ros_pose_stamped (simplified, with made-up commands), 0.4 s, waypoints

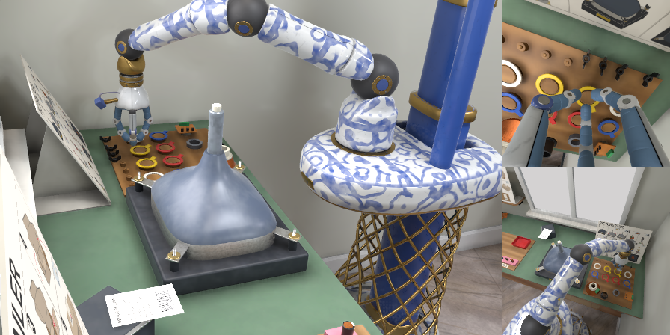R 568 -307 57, -1 0 -100, -21 -98 0, 19, tips 0 -17 147, 15 8 147, -15 9 146. Base. Camera 868 1086 711, -38 -81 -46, -92 39 8
pose: {position: {x: 0.5683, y: -0.3074, z: 0.0566}, orientation: {x: -0.994, y: 0.105, z: 0.006, w: 0.000}}
gripper: {position: 0.0186}
thumb: {thumb_x: 0.0000, thumb_y: -0.0175, thumb_z: 0.1466}
index: {index_x: 0.0148, index_y: 0.0084, index_z: 0.1466}
middle: {middle_x: -0.0152, middle_y: 0.0086, middle_z: 0.1463}
base: {forward: 0.0000, left: 0.0000, turn_left: 0.000}

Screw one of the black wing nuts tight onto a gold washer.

pose: {position: {x: 0.6032, y: -0.3238, z: 0.0343}, orientation: {x: -0.980, y: 0.197, z: -0.001, w: 0.000}}
gripper: {position: 0.0188}
thumb: {thumb_x: 0.0000, thumb_y: -0.0174, thumb_z: 0.1471}
index: {index_x: 0.0153, index_y: 0.0083, index_z: 0.1462}
middle: {middle_x: -0.0155, middle_y: 0.0087, middle_z: 0.1464}
base: {forward: -0.0002, left: -0.0001, turn_left: 0.000}
